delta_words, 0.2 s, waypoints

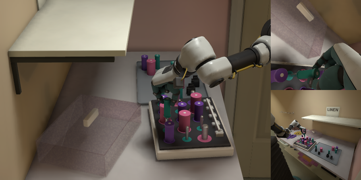R 78 675 1183, 12 96 24, -89 0 45, 8, tips 16 31 124, 15 62 126, 7 45 63, -10 43 56, -22 41 51. Base. Camera 826, -1 47 88, 100 3 0

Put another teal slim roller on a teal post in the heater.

R down 5 tipnear 1 close 8t502514496i502486496r500500500l500500500 B500500500
